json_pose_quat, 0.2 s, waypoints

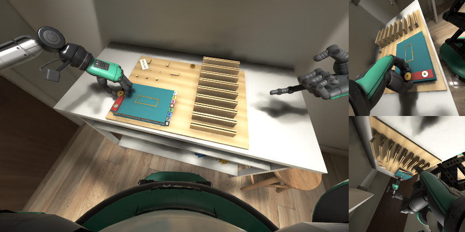R 401 -306 238, 32 91 27, -7 31 -95, 56, tips 17 21 106, 26 143 97, 6 40 64, -10 38 59, -21 38 54. L 445 224 67, -1 1 -100, -12 99 2, 30, tips 14 -25 124, 24 -70 125, 6 -69 125, -10 -42 58, -21 -39 53. Base. Head 1 52. Camera 131 2 446, 49 1 -87, 2 -100 0
{"right": {"position": [0.401, -0.306, 0.238], "rotation": [0.795, -0.584, 0.151, -0.069], "gripper": 0.056, "thumb": [0.017, 0.021, 0.106], "index": [0.026, 0.143, 0.097], "middle": [0.006, 0.040, 0.064], "ring": [-0.010, 0.038, 0.059], "little": [-0.021, 0.038, 0.054]}, "left": {"position": [0.445, 0.224, 0.067], "rotation": [0.006, 0.059, -0.998, -0.008], "gripper": 0.030, "thumb": [0.014, -0.025, 0.124], "index": [0.024, -0.070, 0.125], "middle": [0.006, -0.069, 0.125], "ring": [-0.010, -0.042, 0.058], "little": [-0.021, -0.039, 0.053]}, "base": [0.000, 0.000, 0.000], "head": [0.024, 0.915]}

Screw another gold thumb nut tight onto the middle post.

{"right": {"rotation": [0.794, -0.585, 0.152, -0.069], "middle": [0.005, 0.040, 0.065], "ring": [-0.010, 0.038, 0.060], "little": [-0.020, 0.037, 0.054]}, "left": {"position": [0.446, 0.222, 0.068], "rotation": [0.003, 0.276, -0.961, -0.001], "gripper": 0.029, "index": [0.024, -0.069, 0.125], "middle": [0.006, -0.068, 0.125], "ring": [-0.010, -0.041, 0.063], "little": [-0.021, -0.039, 0.055]}, "head": [0.025, 0.914]}
